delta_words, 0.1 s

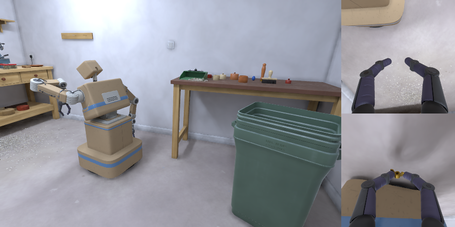R -479 1054 2077, -6 92 -40, 99 0 -15, 18, tips 0 -16 146, 0 19 146. L -1009 596 1707, 0 100 -1, -49 -1 -87, 30, tips 0 23 146, 0 -23 147. Base. Camera 1116, 1 32 95, 100 -2 0

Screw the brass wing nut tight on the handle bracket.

R left 3 up 26 near 5 tipaway 7 tipright 1 close 15t500510496i500490497 L right 0t500500500i500499500 B500500500
